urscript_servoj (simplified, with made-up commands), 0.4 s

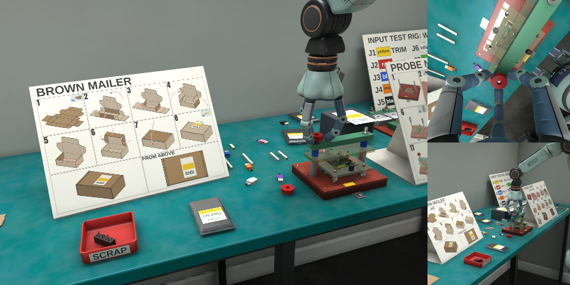R joints -11 3 114 -3 52 -168, 380 74 131, 0 0 -100, -100 0 0, 35, tips 0 -25 146, 22 13 147, -22 13 147. Torso joints 163. Base. Camera -232 486 424, 89 -24 -39, -28 -96 -5
servoj([-0.1924, 0.0532, 1.9832, -0.0437, 0.9161, -2.9279])
rq_move(193)
set_thumb([0.000, -0.025, 0.146])
set_index([0.022, 0.013, 0.147])
set_middle([-0.022, 0.013, 0.147])
set_torso([0.163])
set_base([0.000, 0.000, 0.0000])

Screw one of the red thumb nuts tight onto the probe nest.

servoj([-0.1925, 0.0534, 1.9831, -0.0436, 0.9161, -2.8366])
rq_move(235)
set_thumb([0.000, -0.017, 0.146])
set_index([0.018, 0.010, 0.146])
set_middle([-0.014, 0.008, 0.147])
